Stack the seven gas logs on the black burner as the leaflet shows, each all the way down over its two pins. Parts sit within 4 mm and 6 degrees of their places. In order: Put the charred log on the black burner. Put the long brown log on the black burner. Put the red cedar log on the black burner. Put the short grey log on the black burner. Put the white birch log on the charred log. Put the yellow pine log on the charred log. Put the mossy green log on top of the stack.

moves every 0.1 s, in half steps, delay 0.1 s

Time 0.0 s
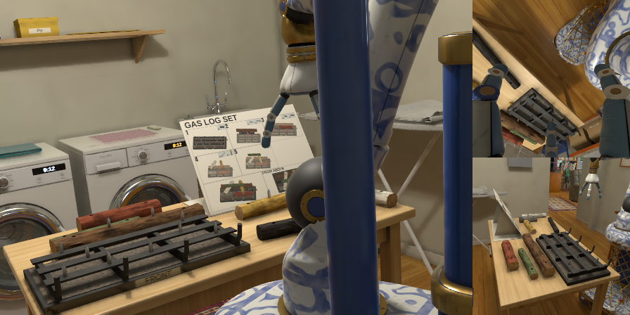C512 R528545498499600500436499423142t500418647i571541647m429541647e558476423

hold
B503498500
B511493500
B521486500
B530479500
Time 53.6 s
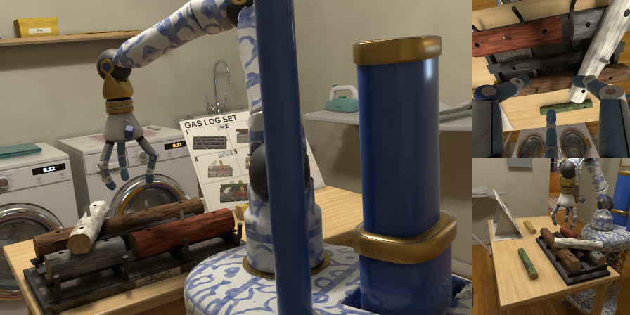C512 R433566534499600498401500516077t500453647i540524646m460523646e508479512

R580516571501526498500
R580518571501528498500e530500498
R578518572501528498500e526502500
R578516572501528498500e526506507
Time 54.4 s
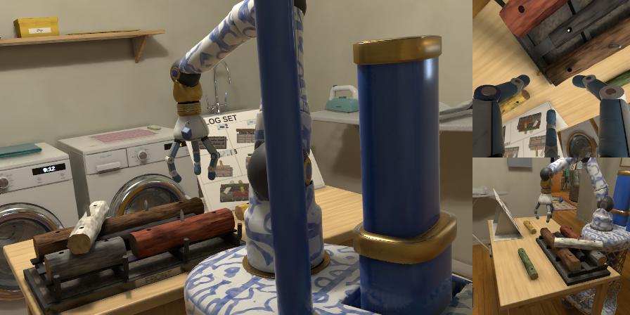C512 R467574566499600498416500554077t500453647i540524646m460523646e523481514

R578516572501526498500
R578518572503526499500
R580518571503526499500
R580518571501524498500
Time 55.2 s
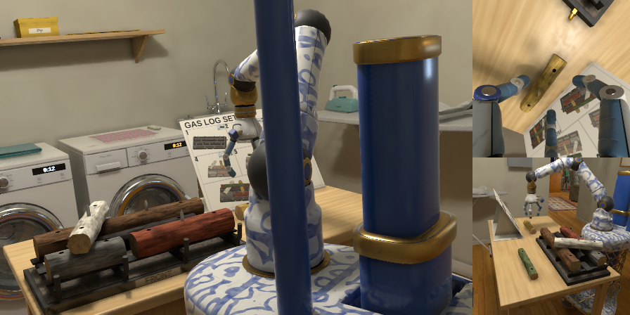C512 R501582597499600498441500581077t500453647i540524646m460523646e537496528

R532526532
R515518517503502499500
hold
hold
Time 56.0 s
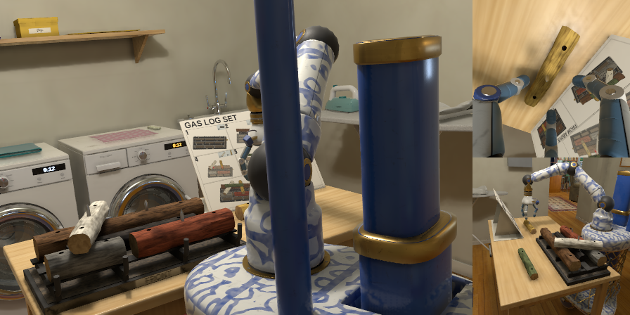C512 R510589605499600499446500584077t500453647i540524646m460523646e541503534

R500560500501498498500e514534519
R500554500e506526516
R498546499500500500500e501518513
R500538500
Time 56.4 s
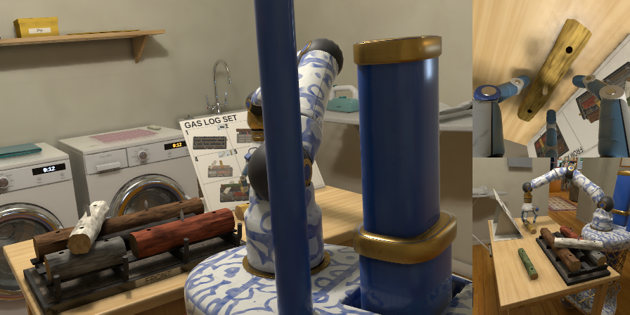C512 R510602606500600499446500584077t500453647i540524646m460523646e543511538

R500532500
R500520500
hold
hold
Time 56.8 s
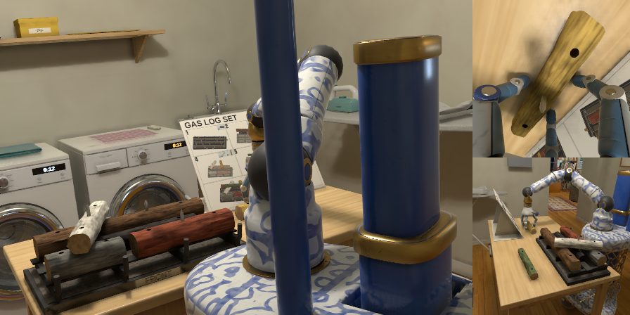C512 R510608606500600499446500584077t500453647i540524646m460523646e544513539

hold
Rt500506500i495497500m505497500
Rt500511500i491494500m510494500
Rt500512500i490494500m510494500
Rt500501500i499499500m501499500
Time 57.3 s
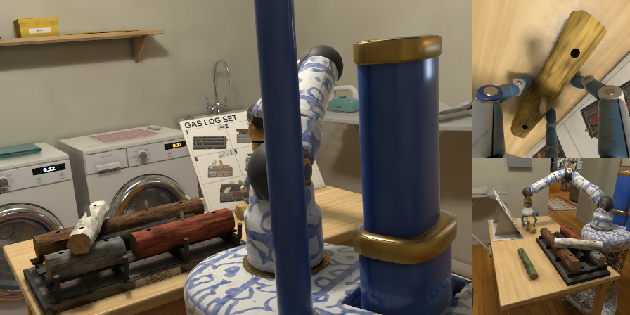C512 R510608606500600499446500584064t500460647i535520647m466520647e544513539

Rt500502499i497498499m503498499
Rt500506498i494495498m507496498
Rt500509498i490494497m510494497
Ri492495498m507495498
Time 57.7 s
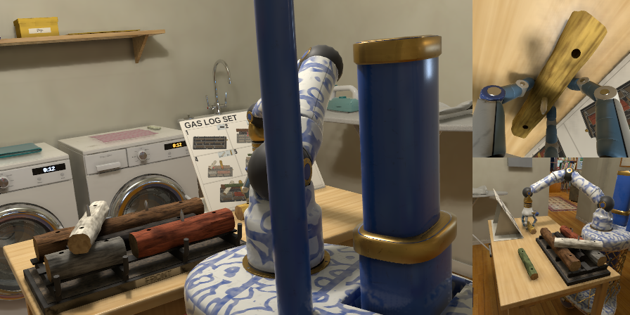C512 R510608606500600499446500584057t500462646i531518646m470518646e544513539

R500488500t500511498i492494498m507494498
R500470500t500512498i494493499m505493499
R497448498500502500500i496493499
R493426496500508500500t500511497
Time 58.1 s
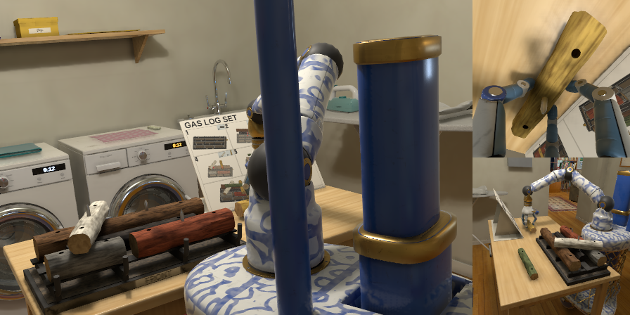C512 R509602605499600499446500584052t500463647i527518646m473518646e544510537

R486416484500516500500
R471416467500528500500i496492498m504492498
R459430452500534500500
R450448444498536499500
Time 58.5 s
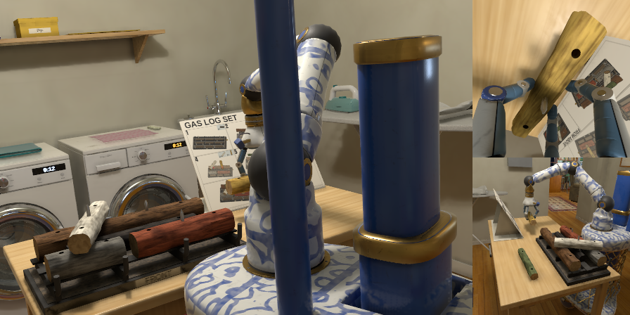C512 R505587601499600500460500592052t500462647i527518646m473518646e542502532

R446464439497536501500
R445474438499536502500i497492498m503492498e467454462
R446482439500536500500e465458463
R445486441497536501500e465464466
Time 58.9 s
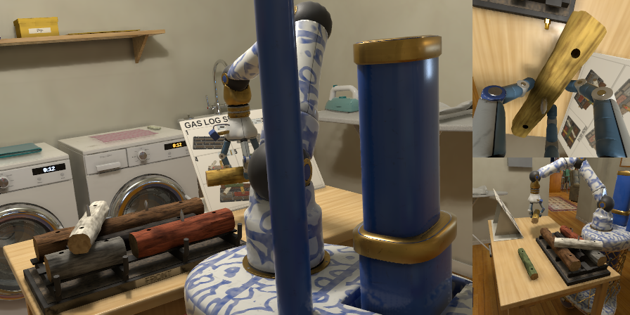C512 R494579588500600500486500599052t500462647i527517646m473517646e536491523

R447488442497536501500
R447488442499536502500i498492498m502492498
R448488440499538502500
R450488441499536502500
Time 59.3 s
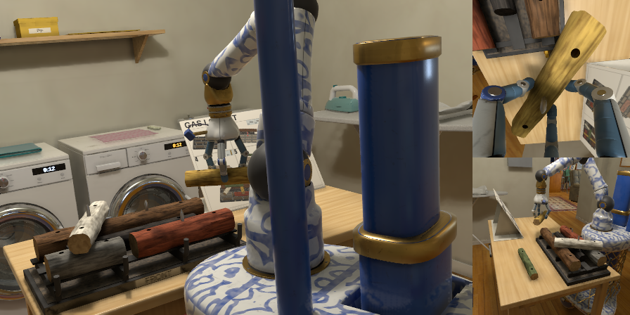C512 R483577575500600500513500599052t500462647i527517646m473517646e528483516

R450488441500536500500i499492499
R447488442500536500500
R446486439497536501500
R446486439497536501500
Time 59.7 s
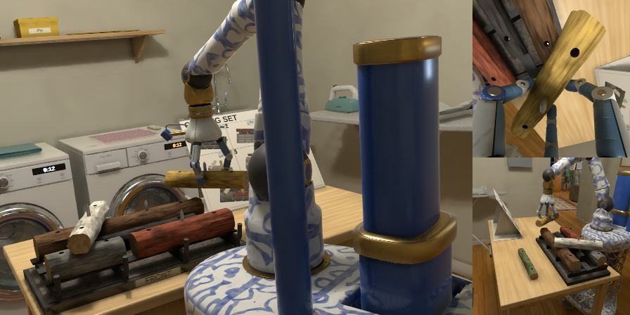C512 R471575562500600500540500592052t500462647i527517646m473517645e521478508

R444488435499536502500e463480462
R437488431499536502500e462482459
R437490431499534502500
R442494434500530500500
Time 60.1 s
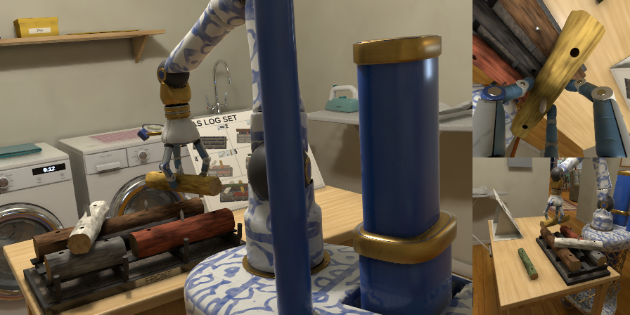C512 R459572547500600500564500577052t500461647i527516646m473517645e513473499

R452500445500520500500
R466508461499510502500
R481510478
R491504492
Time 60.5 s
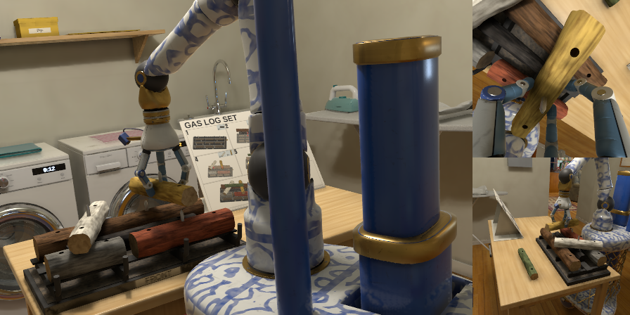C512 R450573537500600500573500568052t500461647i527516646m473517645e509473496

hold
hold
hold
R504502500497500501500
